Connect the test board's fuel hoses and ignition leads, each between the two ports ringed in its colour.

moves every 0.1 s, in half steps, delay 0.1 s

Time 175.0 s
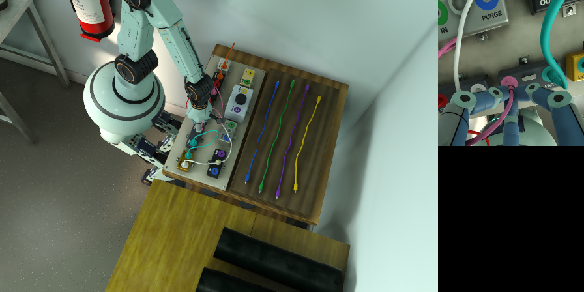C565 R505837432502600498411501455001t500491645i509506643m495503644e462708470

R500510503t500505499
R503508500t500506498i494495498m505497497
Rt500507497i494494497m507496496
Rt500508496i493493496m508496495
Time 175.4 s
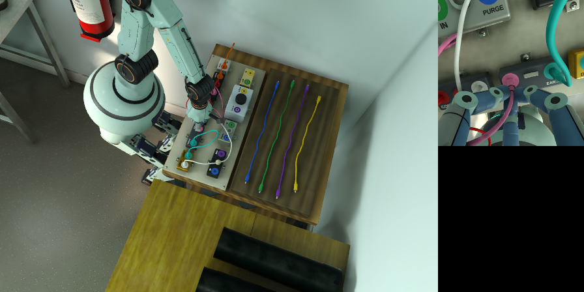C565 R505837433500600500411500455001t500491646i506507644m494503645e462708470

Rt500509496i493492496m509496495
Rt500510495i492491495m510495494
R502504496t500509495i492492495
R502500496t500504497i497495498m504499497
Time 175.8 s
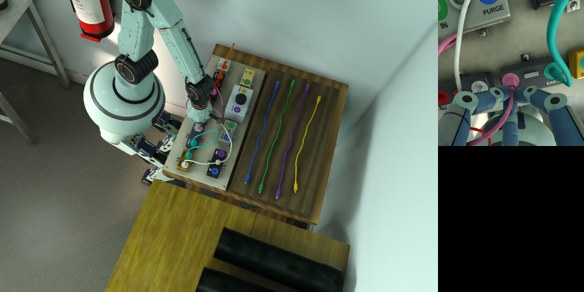C565 R505837433500600500411500455000t500491646i505507644m495502645e463708470

R502496496t500496499i505499501m496504500
R501496494t500493501i509501503m491506502
R501498494t500493501i509501502m492506502
Rt500495501
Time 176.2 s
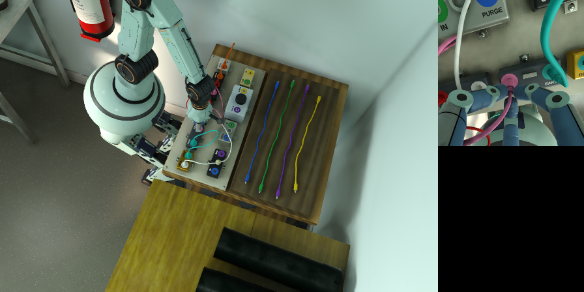C565 R505837432500600500411500455011t500485646i511507646m489506646e462708470

Rt500498500
hold
Rt500501500
Rt500505500i496498500m504497500
R500502500
Rt500505500i496498500m504497500
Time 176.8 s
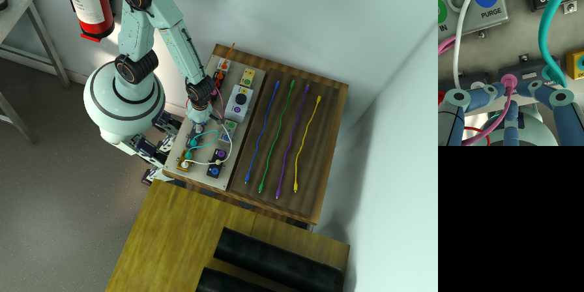C565 R505837432500600500411500455016t500484647i514508647m486508647e463708470

R500502500i497498500
Rt500510495i487493492m514492492
Rt500520488i475486481m526486481
R500500503t500519488
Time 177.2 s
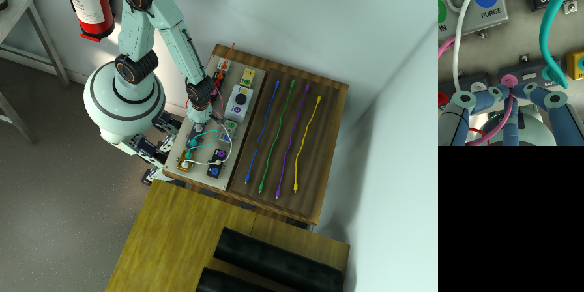C565 R505837432500600500411500455004t500490646i509505646m492504646e463708469

Ri477487483
R501500502t500519488i476486481m524486481
R501504502
R500510500
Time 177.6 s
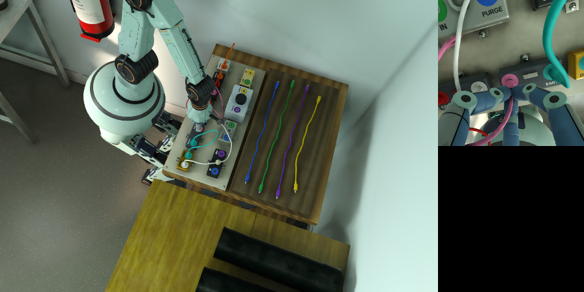C565 R505837433500600500411500455001t500491645i508504645m494504645e463708469

R498514501
R498516501
R498518501t500520488i475486481m524486480
R498520501
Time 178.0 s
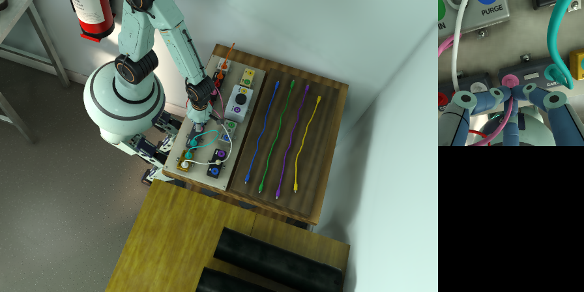C565 R505838433500600500411500455001t500491645i508504645m494504645e464708469

R498522501i474486480
R497524502t500521487m525486480
Ri473485479m525486479
Rt500522486m526485479
R498524501m526485478
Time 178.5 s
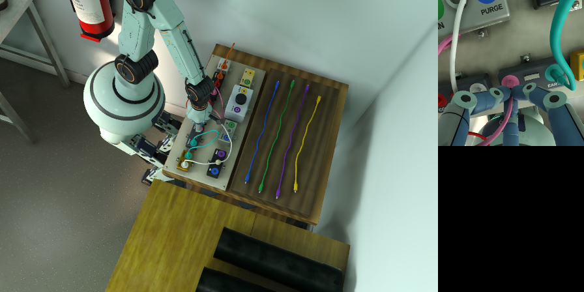C565 R505839433501600500411500455001t500491645i508504644m494503644e464708469

R498520501
R500506500
R502496499
R502496499
R502496499t500521487m525486479
Ri474486480
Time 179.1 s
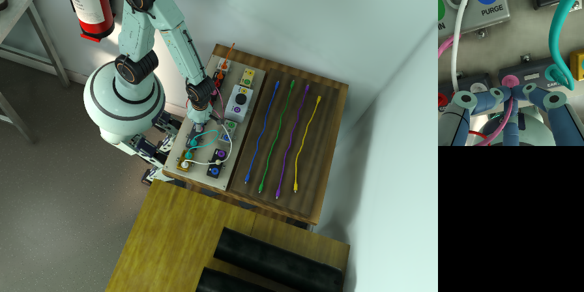C565 R505838433500600500411500455001t500491645i508504645m494504645e464708469

Rt500520487i475486480m524486480
Rt500519488i476486481m523487481
Rt500518489i476487482m523487482
Rm522487482
R500494500i477487483m522487483
Rt500517489
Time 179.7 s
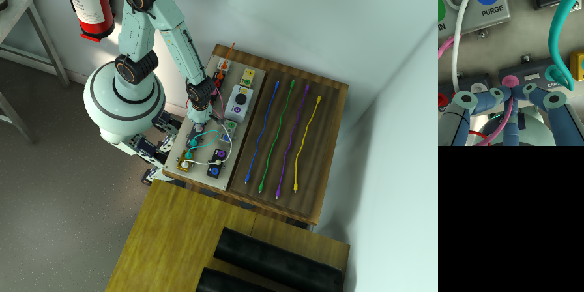C565 R505838433500600500411500455001t500491645i508504645m494504645e464708469

Rm521488483
Rt500517490i478488484m521488484
Rt500510494i485492490m514492490
Rt500482500i510506499m490506499
Rt500480501
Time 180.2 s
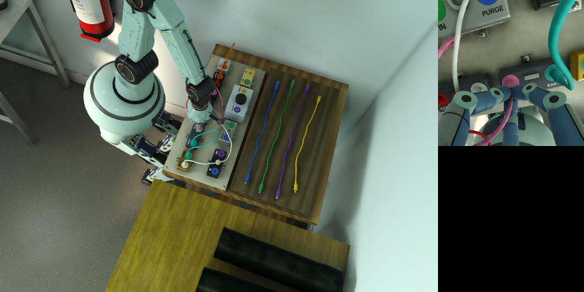C565 R505838433500600500411500455001t500491645i508504645m494504645e464708469

Rt500480501i510506499m490506499
R500500500t500473501i506504501m493504501
Rt500471500i500500502m498501502
Ri498499503m501500503
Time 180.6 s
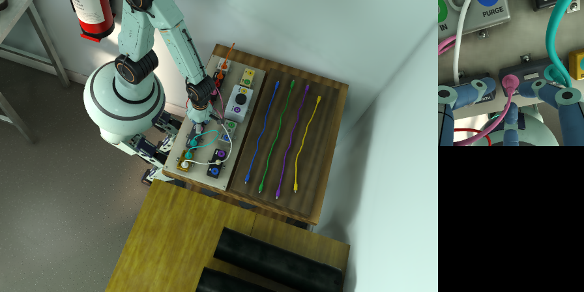C565 R505837433500600500411500455033t500465646i518510644m484509644e463708469

Rt500490500i497498502m502499502
Rm502499501
hold
hold
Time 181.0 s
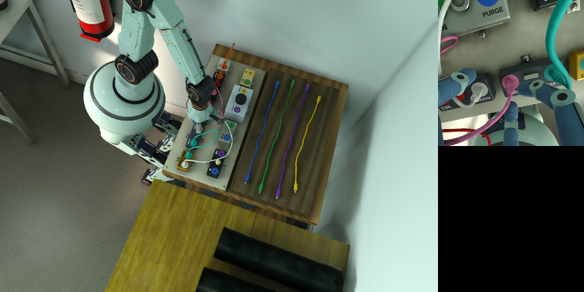C565 R505838433500600500411500455045t500444647i516509647m484509646e463708469

hold
hold
R500502500
hold
R500502500
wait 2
R494476485500498500500
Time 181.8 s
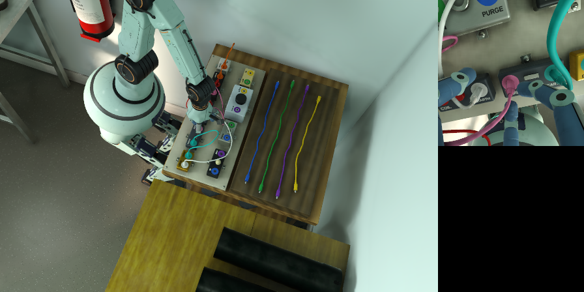C565 R505838433500600500411500455045t500444647i515509646m485509647e463708469

R491450467500490500500
R499428454498472501500
R513418446498454501500
R526424441500446500500
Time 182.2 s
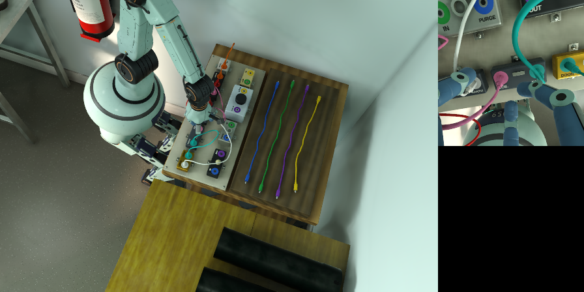C565 R504828427500600500416500446045t500444647i515509646m485509647e459707473

R539436439500442500500
R555450450498442501500
R571460468498446501500
R581476513500464500500
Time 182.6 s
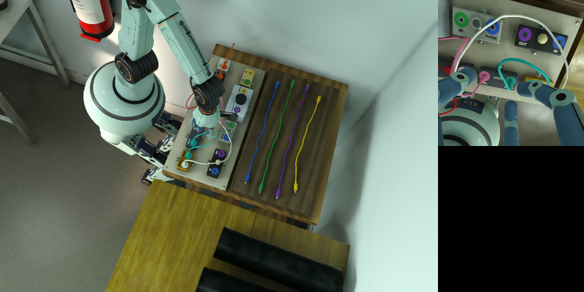C565 R513814414500600500445500416045t500444647i515509646m485509647e462708470

R586488553500482500500
R584496575500492500500
R582500581502496499500
R584502585
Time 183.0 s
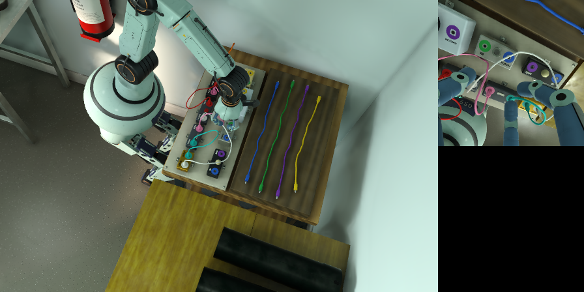C565 R531810423499600500462499407045t500444647i515509646m485509647e467709467

R583500586502498499500
R583502586
R581502584502498499500
R581504584
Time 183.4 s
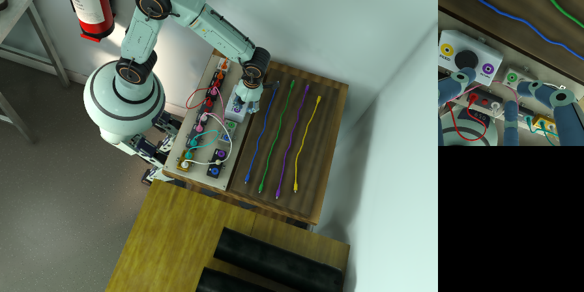C565 R549810441499600499464499407045t500444647i515509646m485509647e474711465

R579510581503498498500
R579524581
R576540576
R568560569500498497500
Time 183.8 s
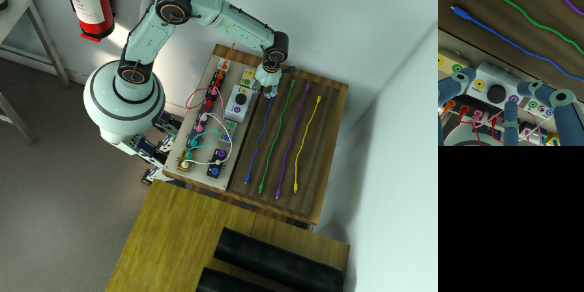C565 R566813458499600500466500406045t500444647i515509646m485509647e487715466

R559574561
R548574549502498499500
R539566536
R526550525
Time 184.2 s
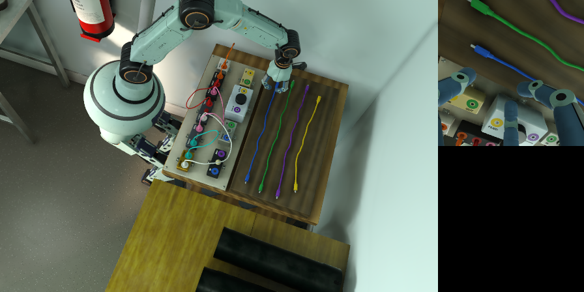C565 R579827472499600500468500405045t500444647i515508646m485509647e502724469

R517534517
R510520510
R504508505
R501502502
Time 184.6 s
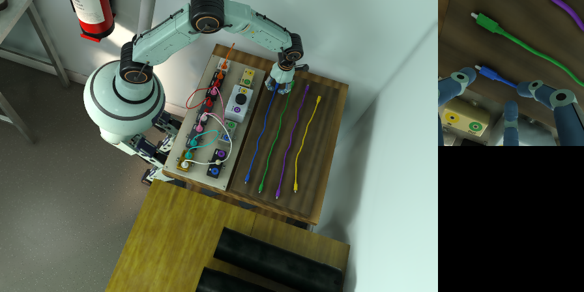C565 R583835476500600500468500405045t500444647i515508646m485509647e508729471

hold
hold
R497512500
R496524501
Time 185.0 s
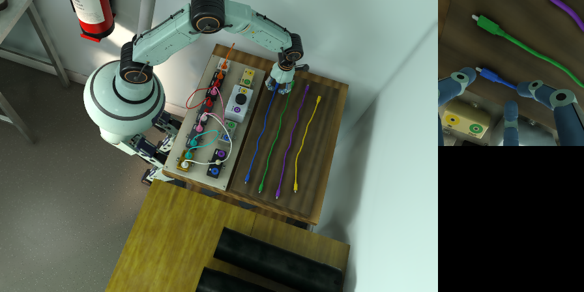C565 R584836476500600501468501405045t500444647i515508646m485509647e508729471

R497526500
R500520500
R501514502
R500512503
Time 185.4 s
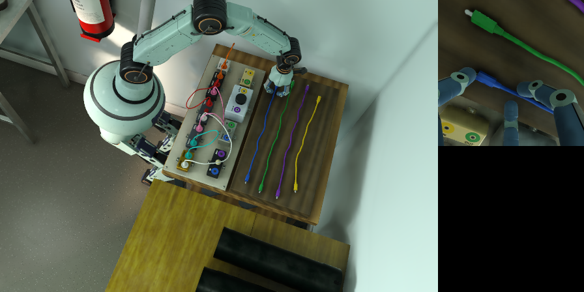C565 R583841476500600501468501405045t500444647i515509646m485509647e510730471

R500510503
R501508502t500501500
R501506502t500502500
hold
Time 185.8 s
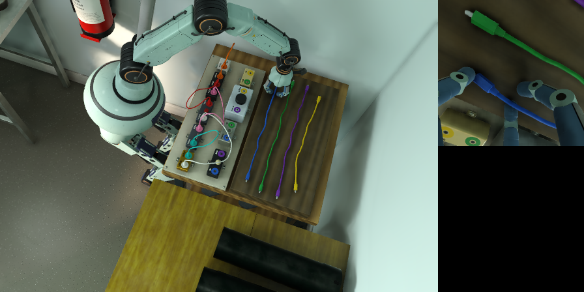C565 R583842477500600501468501405045t500443646i515508646m485509647e511731471

hold
Rt500502501
Ri497498500m503498500
hold
Rt500502501i497498500m503498500
Ri497499500m503498500
Rt500501500i497499500m503498500
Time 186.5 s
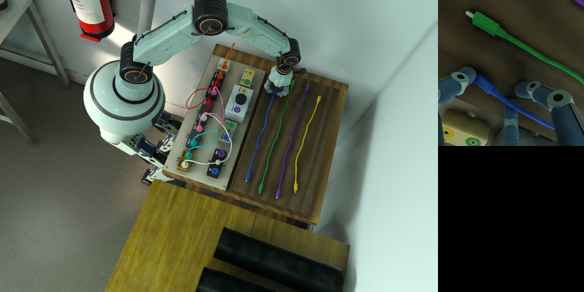C565 R583842477500600501468501405041t500444647i513507647m488507647e511731471

Ri497498500m503498500
Rt500501499
Rt500501499
Rt500501499
hold
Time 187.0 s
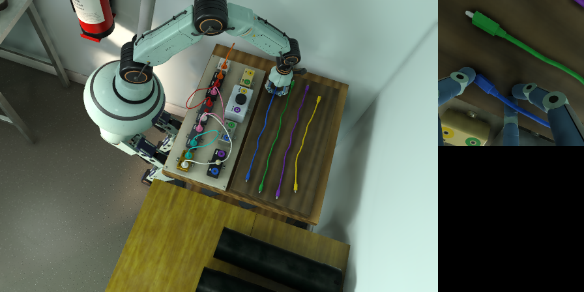C565 R583842477500600501468501405036t500443646i509505647m491505647e511731471

hold
R495500494532500489500t500506501i496498498m504498498
R493498488566500479500t500510500i491495495m509495495
R494496482579500472500t500513500i487493493m512493493
R498496484582500470500t500512499i486493492m513493492
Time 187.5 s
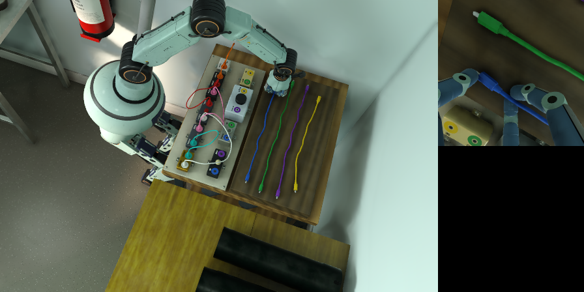C565 R582842477507597524468525408028t500449646i507503645m493503645e508729465

R499498486579502469500t500505501i502504502m498504502
R502498486569502472500t500504500
R503498488550502481500t500504501m498505502
R501498494527500490500t500505500
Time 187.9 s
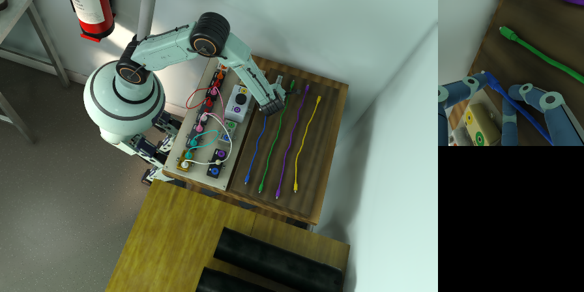C565 R582841476524566571478575438022t500459646i507503646m493503646e512735451

Rt500504500i501501500
Rt500505500
Rt500505500
Rt500505500
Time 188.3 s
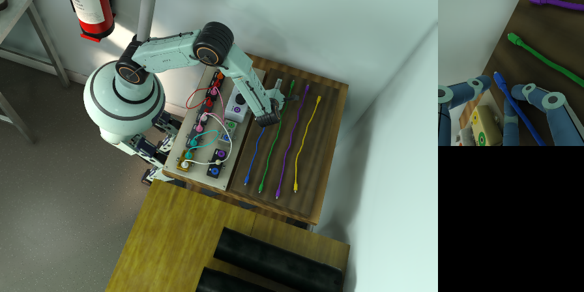C565 R583840475527556578482583447020t500465646i508505646m492505647e514739448

Rt500505500
R500498500t500505500
Rt500505500
Rt500505500
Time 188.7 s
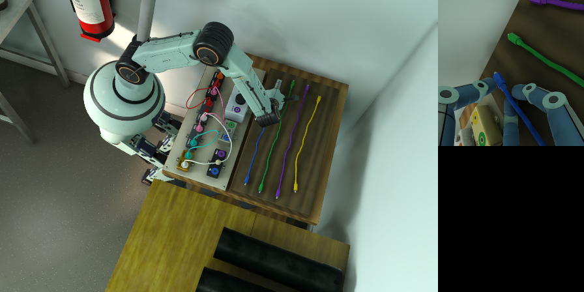C565 R583840475527556578482583447016t500472646i509505646m492505647e514739448

Rt500505500
Rt500505500
Rt500505500
Rt500505500
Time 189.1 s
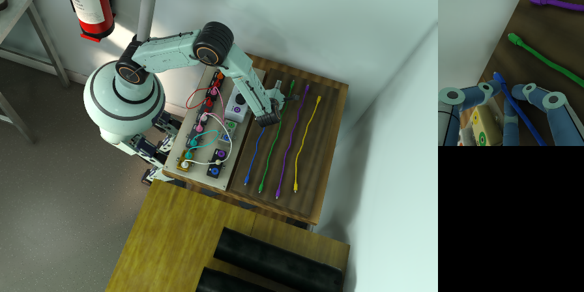C565 R583840475527556578482583447012t500478646i509505646m492505647e514739448

R500498500t500505500
R500492500t500505500
R500484500t500505500
R500474500t500505500
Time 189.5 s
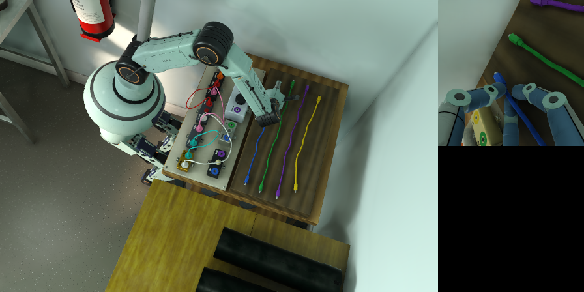C565 R583839475527556578482583447008t500484647i509505646m492505647e513738448

R500472500t500502500i499499500m501499500
R500482500t500505498i493496497m507495497
Rt500509495i488493493m512492493
Rt500511494i487493492m514491491
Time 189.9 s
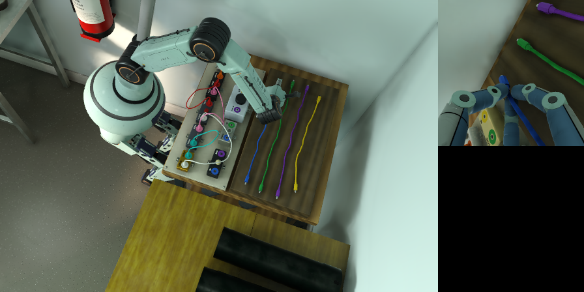C565 R583834475527556578482583447004t500487647i507504646m493505647e511736449

Rt500509495i488494493m512493492
Rm511493493
Rt500502500i500501501m499501500
hold
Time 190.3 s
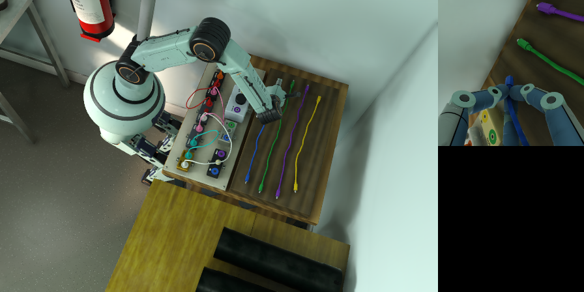C565 R583834475527556578482583447001t500488646i507503645m494503646e511736449

Rt500502500m499500500
hold
Rm501498500
hold
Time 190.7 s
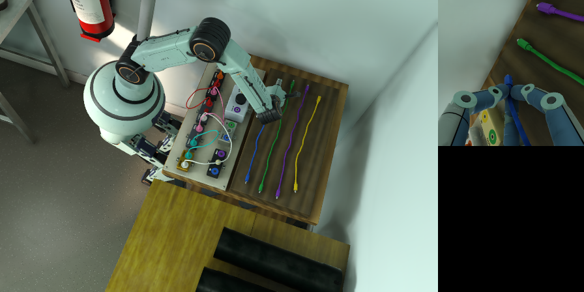C565 R583834475527556578482583447004t500488647i507504647m492506647e511736449

hold
hold
hold
hold
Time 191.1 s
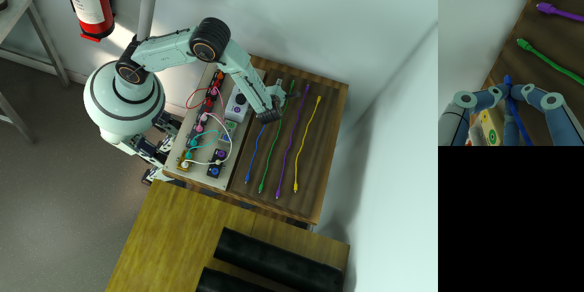C565 R583834475527556578482583447004t500488647i507504647m493506647e511736449

R485476486487498499500
R469448468473494500500
R453424455461490504500
R444414444452488505500
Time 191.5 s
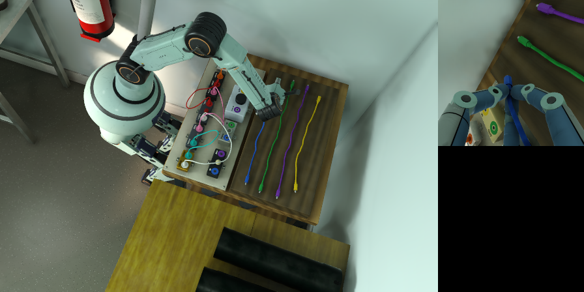C565 R580829472526563573483578439004t500488647i507504647m493505647e505730451

R437420434448486506500
R430432428447484509500
R425452421448482511500
R421472416447482512500
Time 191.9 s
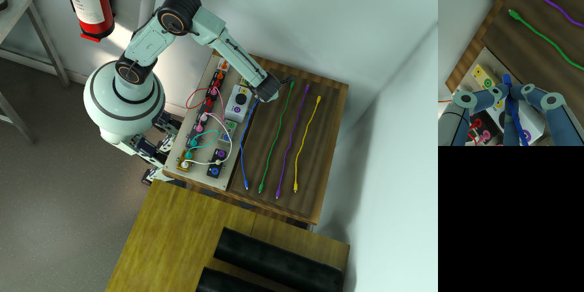C565 R566813457517587547488549414004t500488647i507504647m492506647e486716459

R417488414449482512500
R416500413453484514500
R416514413461486514500
R419526413468488511500
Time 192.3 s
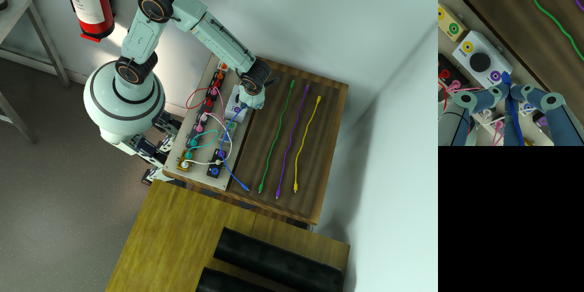C565 R548810438506599515497515401004t500488647i507504647m492506648e474711463

R432538428482492509500
R449548443
R467552462497500502500
R481548481
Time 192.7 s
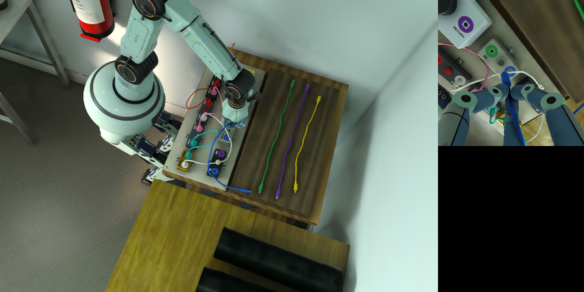C565 R534817422500600501503501400004t500488647i507504647m492506648e472710463

R491536494
R499526498
R500518500
R501510502
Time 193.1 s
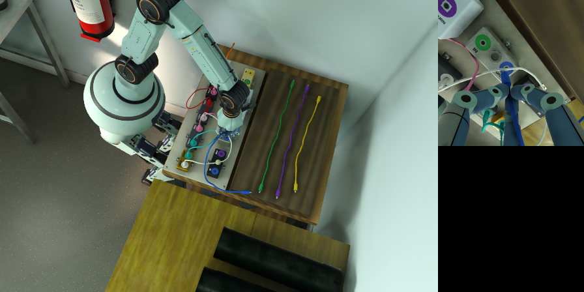C565 R531826419500600500503500400004t500488647i507504647m492506648e475711461

hold
R500500500
hold
hold
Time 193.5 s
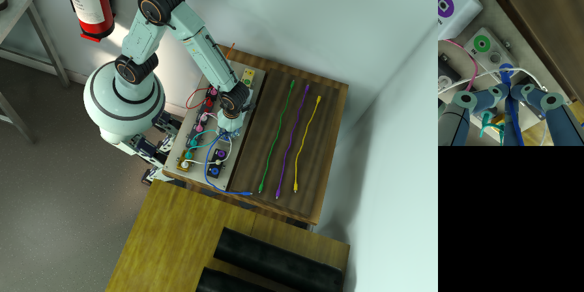C565 R531827419500600500503500400004t500488647i507504647m492506648e475712460

hold
hold
hold
hold
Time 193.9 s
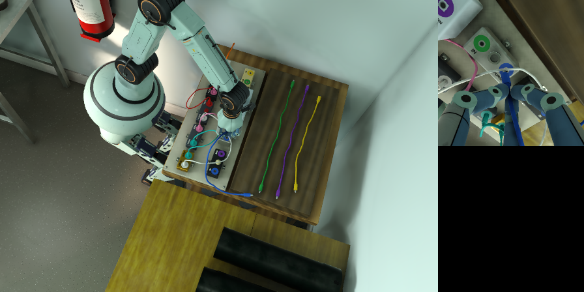C565 R531827419500600500503500400004t500488647i507504647m492506648e475712461

hold
hold
hold
R492504493
